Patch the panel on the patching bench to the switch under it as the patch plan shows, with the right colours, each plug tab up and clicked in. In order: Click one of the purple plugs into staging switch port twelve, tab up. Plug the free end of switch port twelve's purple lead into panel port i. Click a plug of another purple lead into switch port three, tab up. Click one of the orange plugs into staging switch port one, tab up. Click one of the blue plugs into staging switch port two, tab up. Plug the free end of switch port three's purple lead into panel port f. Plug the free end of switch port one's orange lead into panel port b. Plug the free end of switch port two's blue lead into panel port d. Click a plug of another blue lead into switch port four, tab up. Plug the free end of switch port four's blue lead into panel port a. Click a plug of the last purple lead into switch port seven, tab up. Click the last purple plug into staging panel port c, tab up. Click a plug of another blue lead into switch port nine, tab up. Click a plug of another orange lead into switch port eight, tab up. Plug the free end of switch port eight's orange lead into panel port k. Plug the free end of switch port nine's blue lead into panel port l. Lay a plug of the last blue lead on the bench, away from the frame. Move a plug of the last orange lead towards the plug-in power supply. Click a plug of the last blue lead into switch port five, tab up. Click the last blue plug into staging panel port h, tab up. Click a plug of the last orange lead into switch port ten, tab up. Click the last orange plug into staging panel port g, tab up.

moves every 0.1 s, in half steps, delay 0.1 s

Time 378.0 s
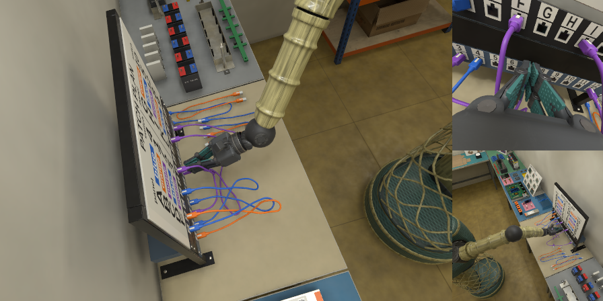C562 R450702346410535475474501597004e559593417

hold
R496502500
hold
R500502496
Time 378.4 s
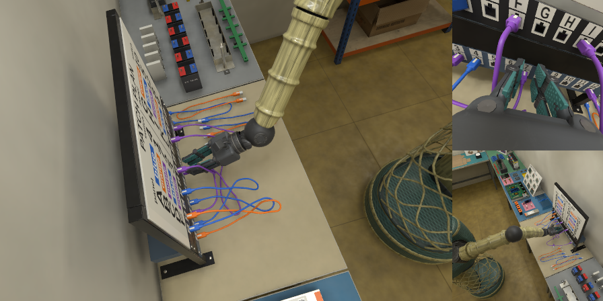C562 R449702347409534475474500597024e559593417

hold
hold
hold
R508492500500504500500
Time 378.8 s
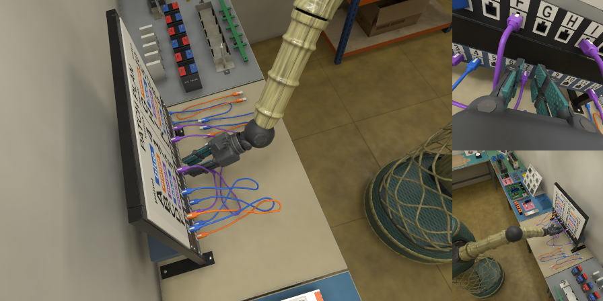C562 R449702347409534476474500597025e558593417

R520486502500510500500
R540478506500516500500
R562472512502522500500e526450466
R582472522502528500500e532442462
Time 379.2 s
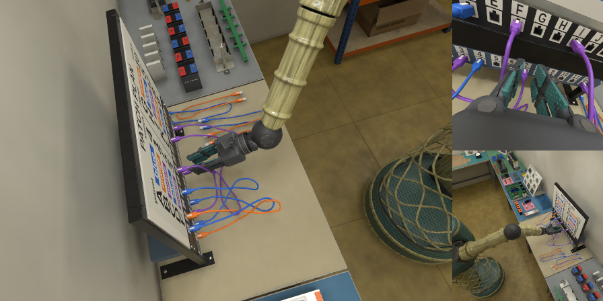C562 R457698348407534485484500599025e562586413

R590478524500532500500e532448460
R576488520500538500500
R554494514502544500500
R532498506502550500500
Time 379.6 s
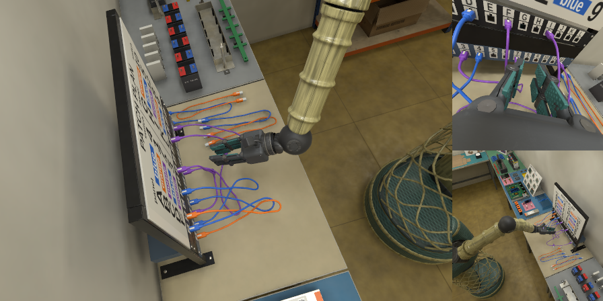C562 R472695352406534506507500600025e566579406

R520502500500552500500
R514502500500554500500
R514502500500554500500
R512502498502552500500
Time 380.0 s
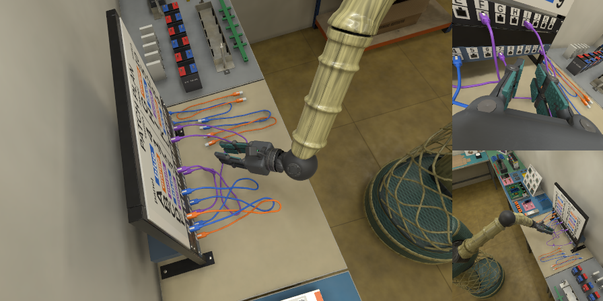C562 R476695353417534544547500588025e566582389

R512502498502552500500e492538440
R512502500500552500500
R510502502500552500500
R508504504500554500500
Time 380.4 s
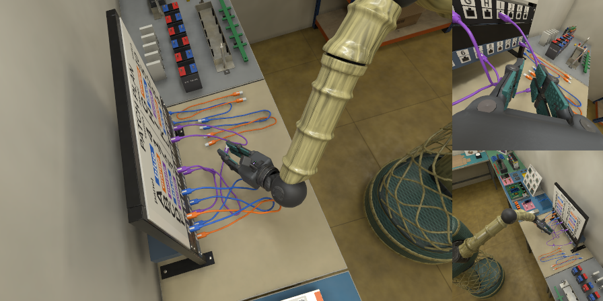C562 R479696353436535568573500568025e565588381

R504508504500552500500
R496524508502550500500
R488542512502550500500
R482562518502542502500
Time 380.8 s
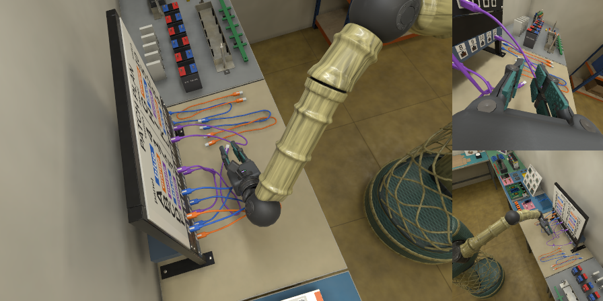C562 R479699354466535588593500536025e561601373

R480568522500532502500
R486564528500518500500
R492554528
R496540522
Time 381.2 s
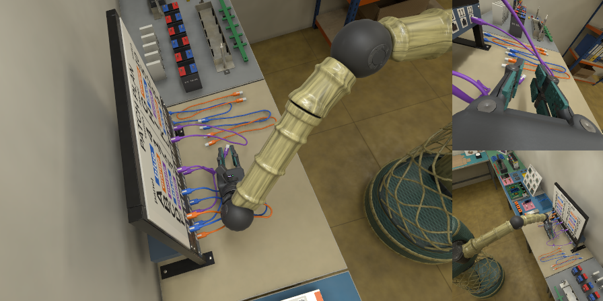C562 R475713359485535593599500516025e556621370

R496524512
R498510506
R500504504500502500500
hold
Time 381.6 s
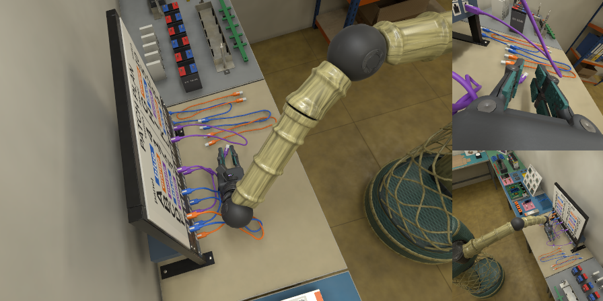C562 R474718362485535593599500516025e554625371

hold
R500500500502500500500
R500500498
hold
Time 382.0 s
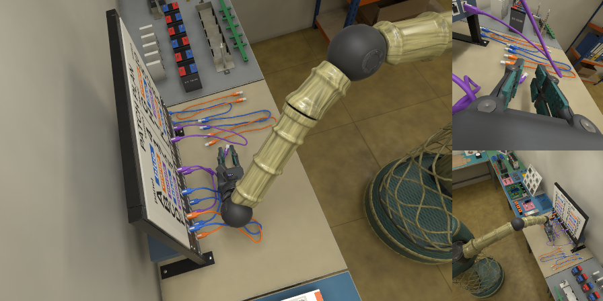C562 R474718362485534593599500516025e554625371

hold
hold
R498504508500502500500
R494510516500506500500
R488518530500510500500
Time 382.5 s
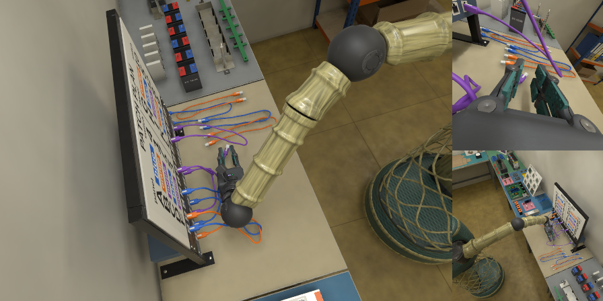C562 R474718362485535593599500516025e554625371

R484524538502514500500
R486528532502512500500
R492532520500508500500
R496522508
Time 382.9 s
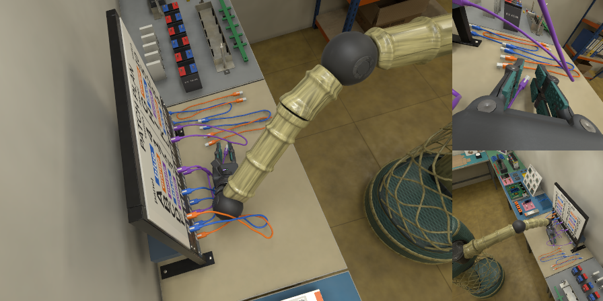C562 R471724369493535593600500507025e552633374

R500514502
R500506502
hold
hold
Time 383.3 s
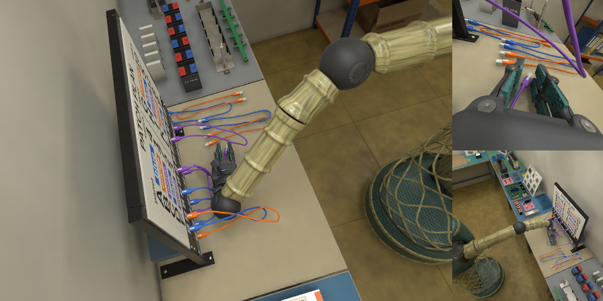C562 R471727370494535593600500507025e552635374

R502500496
hold
hold
hold
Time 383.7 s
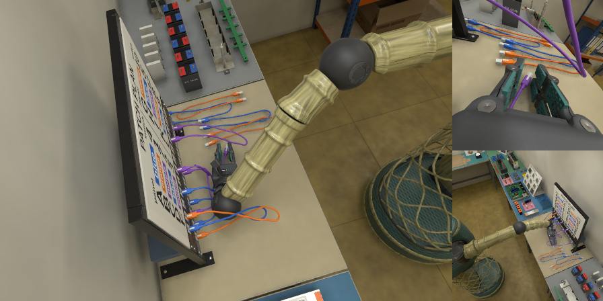C562 R471727370494535593600500507025e552635374

R500500500502500500475
hold
hold
hold
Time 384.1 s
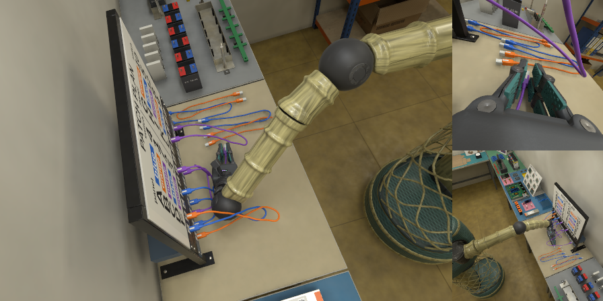C562 R471727370494534594600500507013e552635374

hold
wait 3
R502496498500494500500
R506492496500486500500
R512484492500472500500
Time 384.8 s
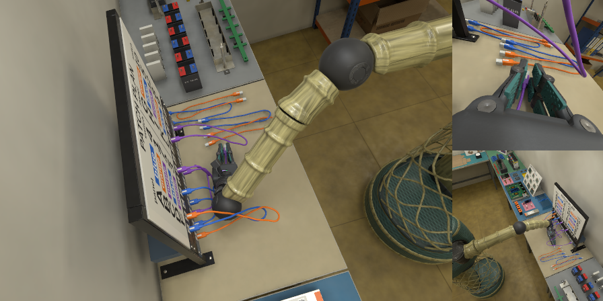C562 R471727370491535593599500510013e552632374

R516478488500462500500
R520472480500454500500
R522468474500452500500
R526462462500452498500
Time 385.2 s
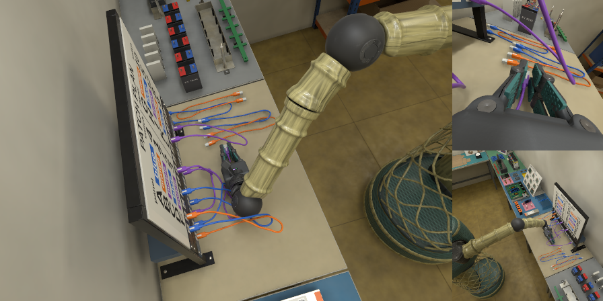C562 R475722367463534587592500539013e555614376

R532456454500452498500
R540454448500454500500
R550454444500456500500
R564456440500458500500e542420488
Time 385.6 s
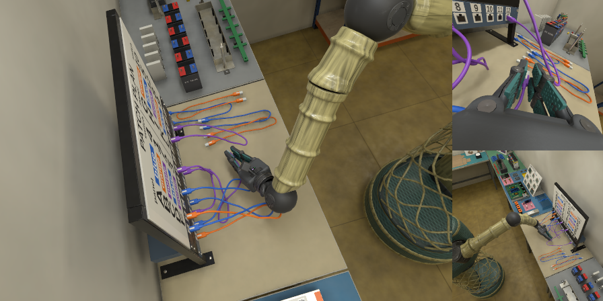C562 R481714358438534571576500566013e560600376

R578458436500462500500
R588458436500464500500
R588456436500466500500
R584456436500466500500
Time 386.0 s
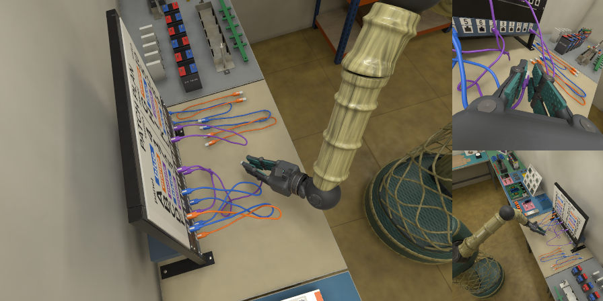C562 R499704343418534547550500587013e572581373

R570454438500466500500
R530448444500462500500
R486442452500460500500e528448534
R444434462500458500500e518452556
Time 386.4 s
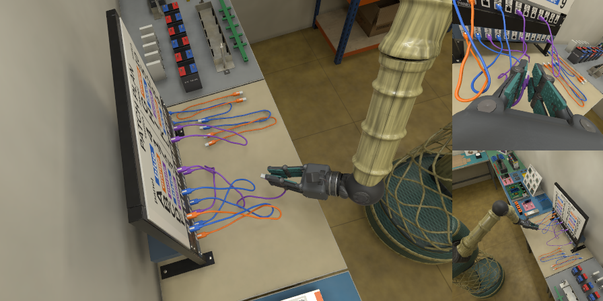C562 R510695331410533527528500596013e578572373

R420430466500456500500e508460574
R410436470498458500500e498474580
R408450472498462500500e488492572
R408472472500468500500e476512556
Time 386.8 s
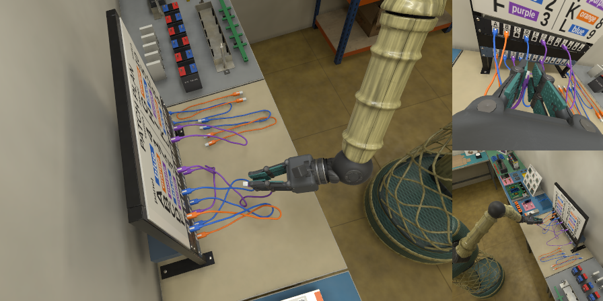C562 R496681324406533498498500600013e581564386

R410492476500476500500e468530538
R410506480498482502500e464538526
R414508482498484502500
R426508484500490502500
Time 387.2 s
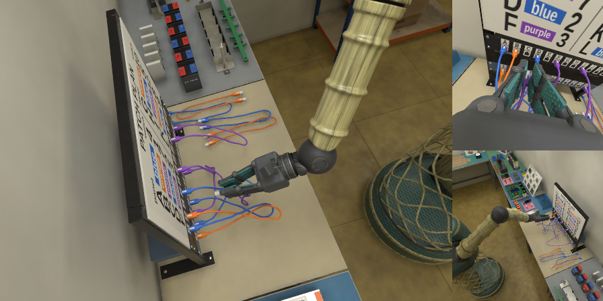C562 R478678318408533481479500598013e575568394

R438508486500496500500
R456506490
R474502494
R488502498
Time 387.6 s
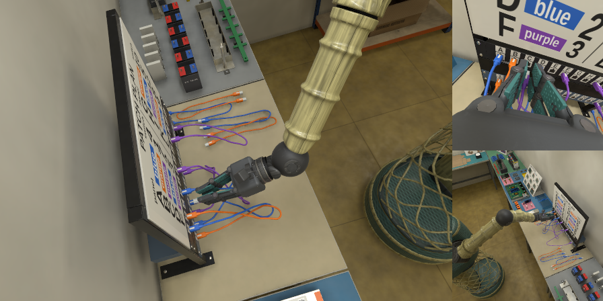C562 R465680315409533476475500597013e570575394

Re498502496
hold
R500498498500498502500
hold
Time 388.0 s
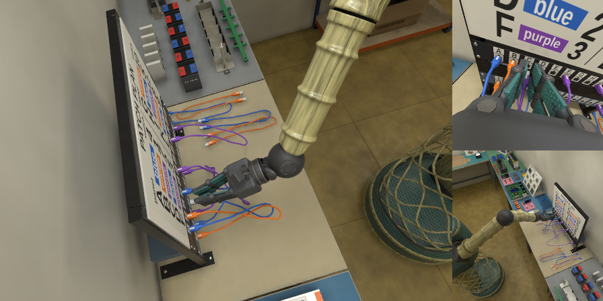C562 R463680315409533476475500597013e569576394

R498498500500500500500
hold
hold
R502500500
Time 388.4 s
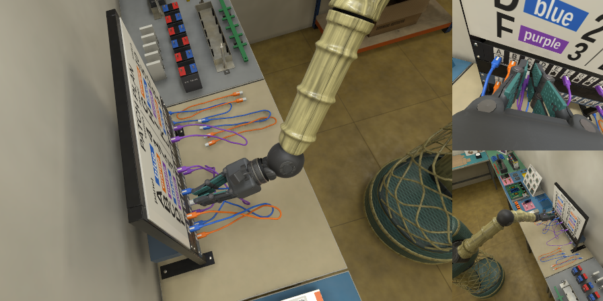C562 R463680315409533476474500597013e569576394

hold
hold
hold
R498496498
R496496496
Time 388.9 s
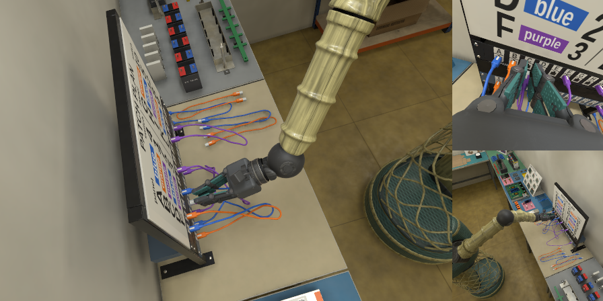C562 R463680315409533476474500597013e569576394

R494496496
R494498496
R492500496
R490500496
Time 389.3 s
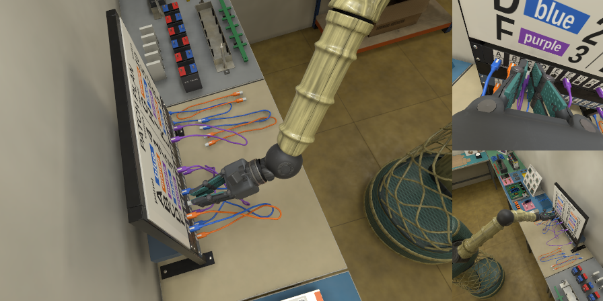C562 R461680314409533476474500597013e569577393

R488500496
R488500496
R490500496e500504494
R490500496e500504492
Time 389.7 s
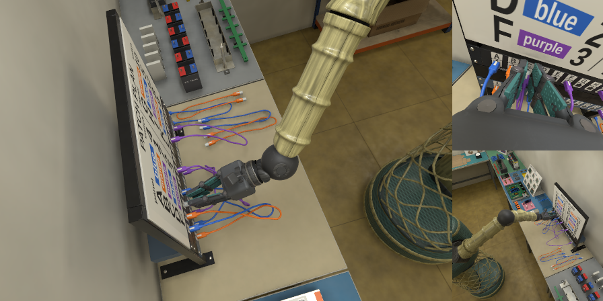C562 R459679313409533476474500597013e568577392

R492500498e500502496
R494500498e498502498
Re498504500
hold
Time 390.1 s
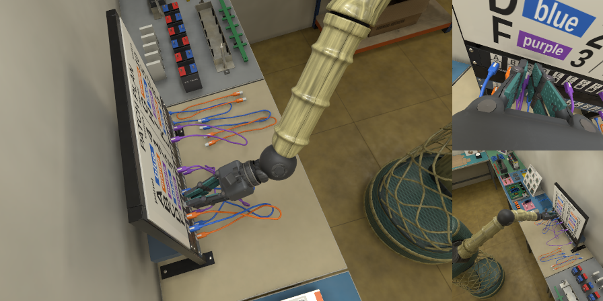C562 R459680313409533476474500597013e569578392

R494500498
R484500496496500500500
R476502494494500500500
R478504494502500502500
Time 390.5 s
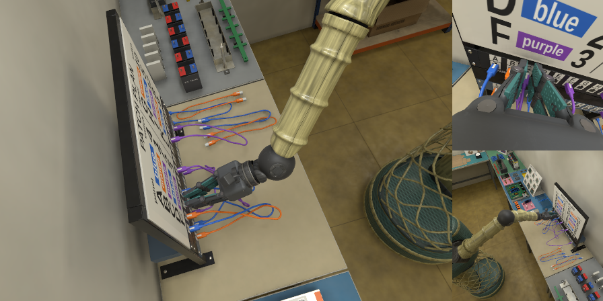C562 R458680313409534475474501597013e568578392

R480506492508500506500
R480504492
R480504492500500504500
R480504494494498502500
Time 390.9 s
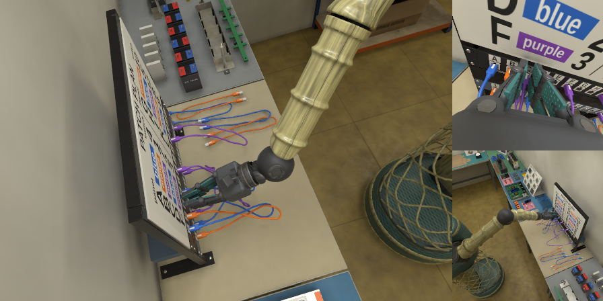C562 R457679313409534477475498597013e569578390

R480506496492500500500
R480506494496500502500e492512498
R480506492500500504500
R480506492
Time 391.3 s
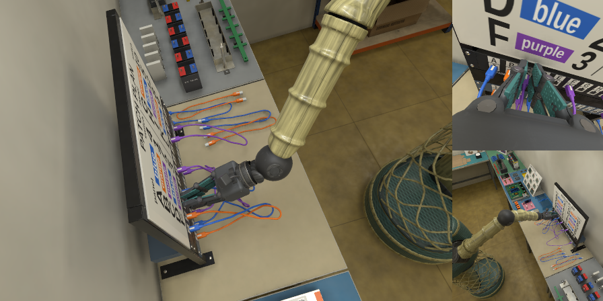C562 R456679312409534476474500597013e568579390

hold
hold
R492504496
R502502498
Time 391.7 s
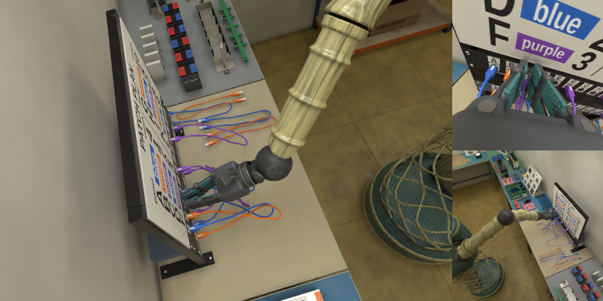C562 R456679312409534476474500597013e568579390

R504500500
hold
R502500500
hold
hold
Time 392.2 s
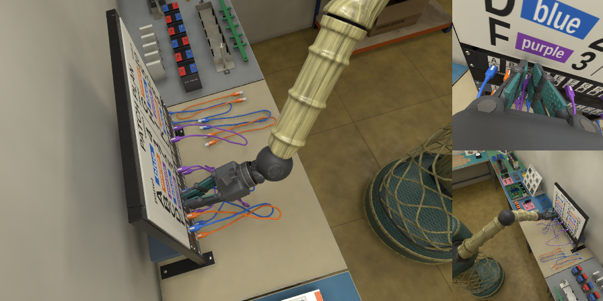C562 R456680313409533475474500597013e568579391

R502500500500500500512
hold
hold
hold
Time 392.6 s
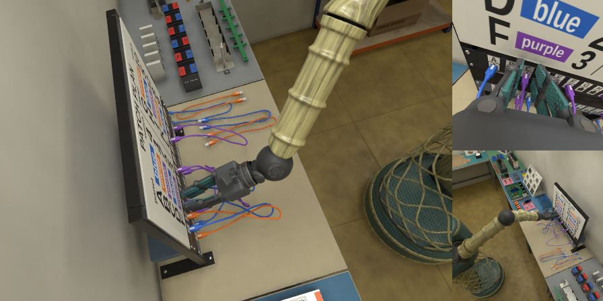C562 R456680313409533475474500597025e568579391

R502500498
hold
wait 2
R508492502
R516484504
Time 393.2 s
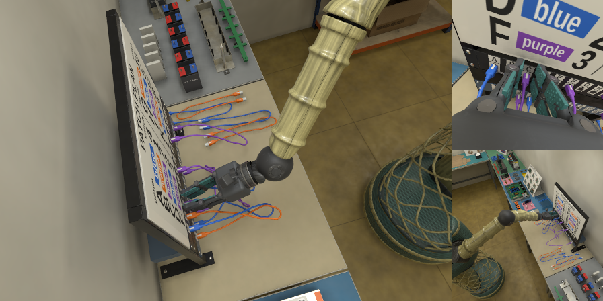C562 R457679313409533475474500597025e568578392

R528476506
R536476510e520468510
R536478512500502500500
R530482518500504500500
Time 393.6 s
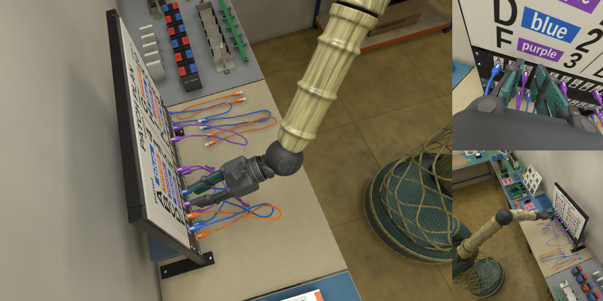C562 R464675315409533476475500597025e572572394

R526486542500506500500
R526492574502506500500e516474548
R516500606500506500500e510478572
R506506622500506500500
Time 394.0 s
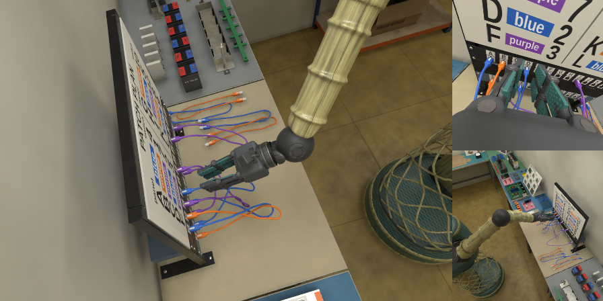C562 R469673326408533479478500598025e574568400

R500512628500506498500
R498516628500506498500e502502596
R496520626500508500500e502508590
R492530620502508500500e498518586
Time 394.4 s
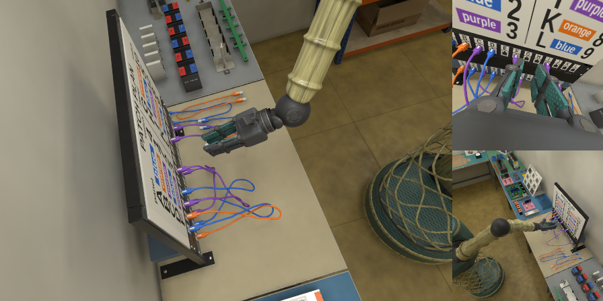C562 R469676353407533483482501598025e575567420

R486542618500506500500e492530584
R480554618500506500500
R478560614500506498500
R478560608500506498500e488550570
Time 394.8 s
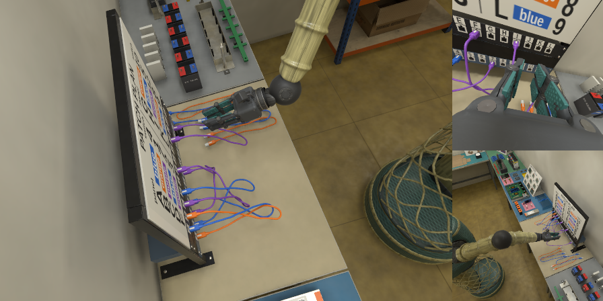C562 R466687382407534488487500599025e573576443

R474568600500506500500e482556558
R468576586e476564546
R462590570500504500500e468576534
R462590554e466580522
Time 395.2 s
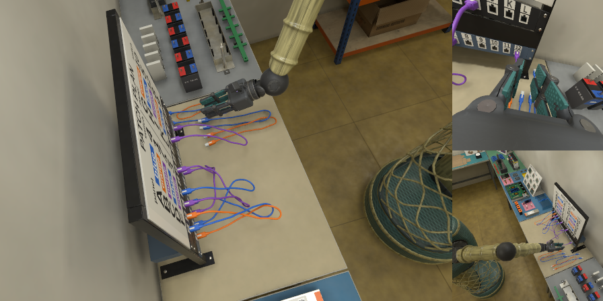C562 R459704401406534491490500600025e568589454

R472568534
R484540518
R492514506
R498506502
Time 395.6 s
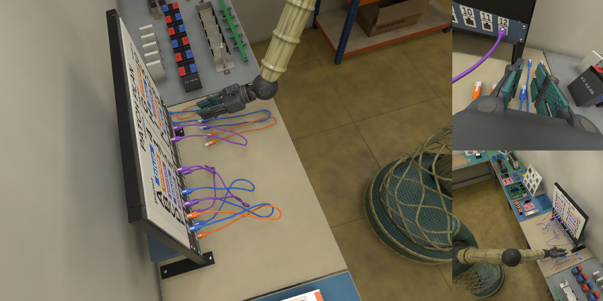C562 R454715406406534491491500600025e565599456

R500500498
R500500498
hold
hold
hold
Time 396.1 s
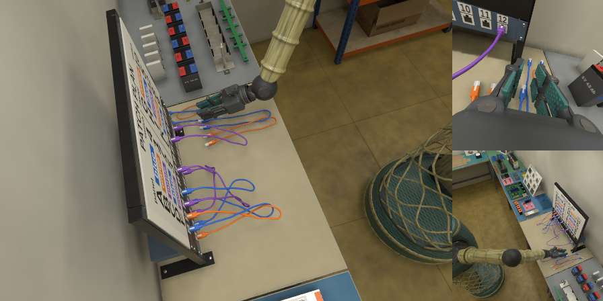C562 R454715406406534491491500600025e564600456

hold
R514506500502500500492
R528514502
R546526506e502508512
R556536506e500514514
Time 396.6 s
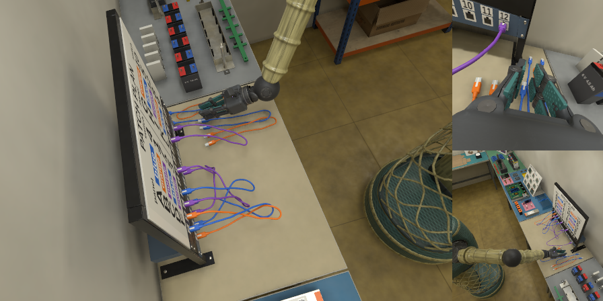C562 R458717407406534492491500600017e565600458

R546538504
R528534502e498532526
R514526500e500536532
R506514502e502528528
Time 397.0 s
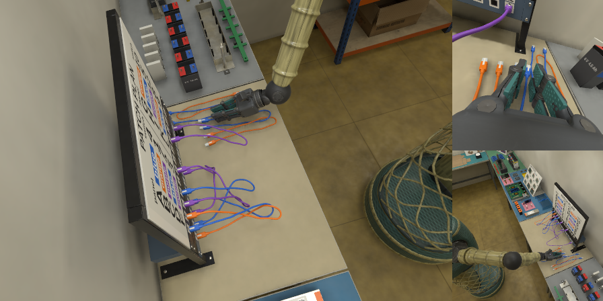C562 R466724407406534492491500600017e564604461

R502504500
R502502500
R502500500
hold
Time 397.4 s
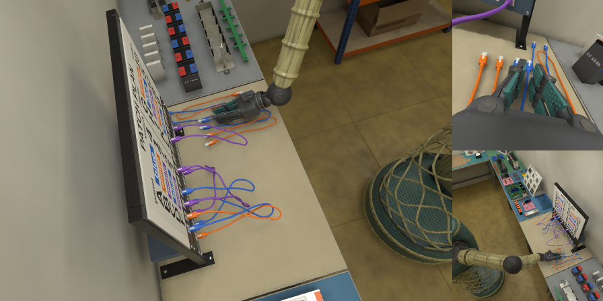C562 R467727408406534492491500600017e565608464

hold
R500498496
hold
hold
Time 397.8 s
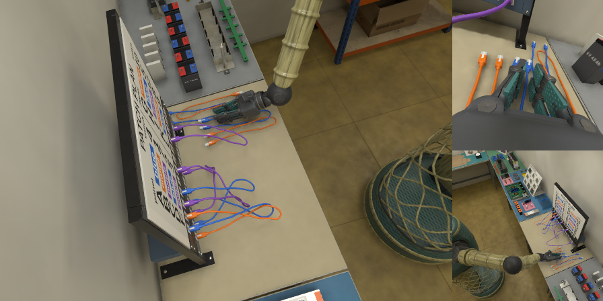C562 R467727408406534492491500600017e565608464

R500498502500500500508
R498498504
R496498506
R492498508
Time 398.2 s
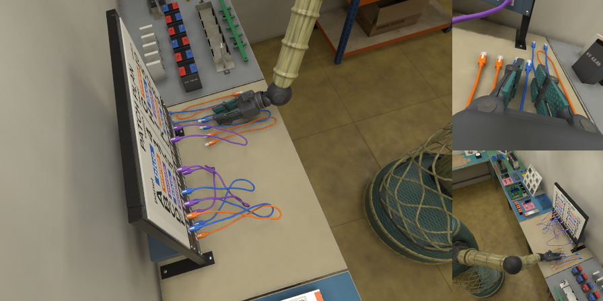C562 R466727408406534492491500600025e565608465

R486498504
R478500500
R474500496
R472498496
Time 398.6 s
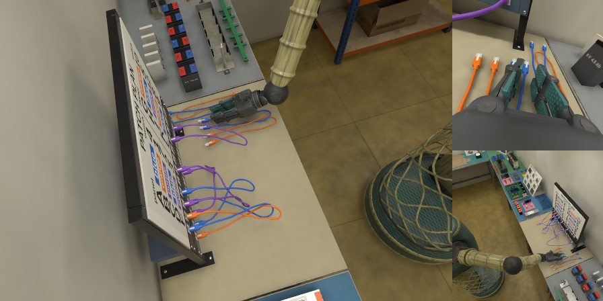C562 R463727409406534492491500600025e564609465

R474498494
R476498496
R482500496e492502484
R488498496
